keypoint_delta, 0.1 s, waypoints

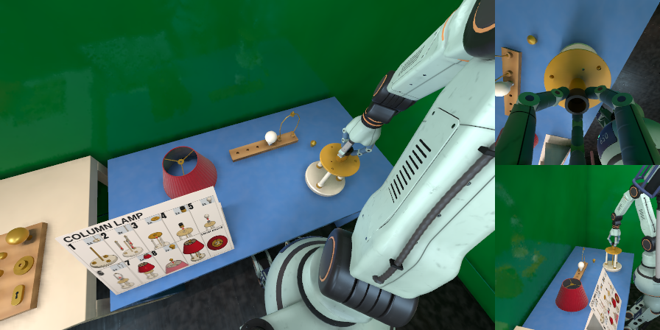R 343 560 372, 0 100 1, 14 1 -99, 28, tips 0 -23 146, 19 11 146, -19 11 146. Base. Head -18 61. Camera 793, 0 87 49, 100 0 0

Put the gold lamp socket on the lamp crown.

R500500500517501485484501515t499513495i488495494m514488492 B501499500 E501500
